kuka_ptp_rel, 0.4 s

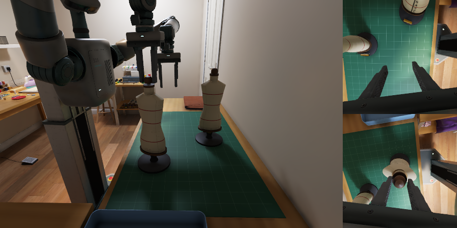R joints 165 19 -144 131 -32 52 155, 388 -148 394, 0 -1 -100, -98 19 0, 42. L joints 120 36 -104 132 -70 74 16, 427 119 309, 2 -7 -100, -97 -26 0, 68. Torso joints 699. Base. Camera 562 -780 528, -13 91 -40, 99 13 -2

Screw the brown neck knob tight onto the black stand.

R: PTP_REL {A1 -16.66, A2 12.93, A3 23.06, A4 0.11, A5 -14.83, A6 16.46, A7 -26.94}
L: PTP_REL {A1 0.07, A2 0.21, A3 0.02, A4 0.24, A5 -0.02, A6 -0.03, A7 0.06}
